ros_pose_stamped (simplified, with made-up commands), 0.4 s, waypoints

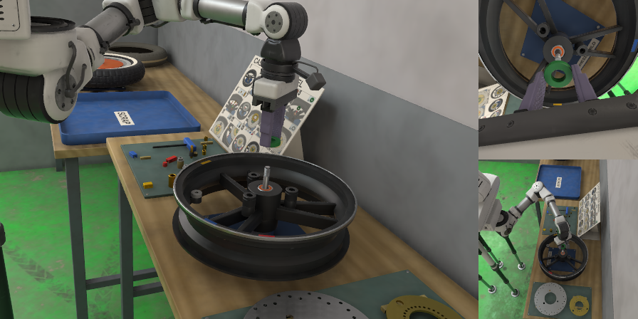R 659 -48 224, 0 0 -100, -77 -63 0, 40. Base. Camera 249 -801 541, 38 83 -40, 92 -38 8
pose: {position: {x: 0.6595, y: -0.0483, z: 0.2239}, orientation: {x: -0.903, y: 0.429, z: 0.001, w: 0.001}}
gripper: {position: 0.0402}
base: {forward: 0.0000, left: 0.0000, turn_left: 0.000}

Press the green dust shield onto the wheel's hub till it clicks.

pose: {position: {x: 0.6596, y: -0.0481, z: 0.1787}, orientation: {x: -0.903, y: 0.430, z: 0.001, w: 0.001}}
gripper: {position: 0.0012}
base: {forward: 0.0001, left: 0.0000, turn_left: 0.000}
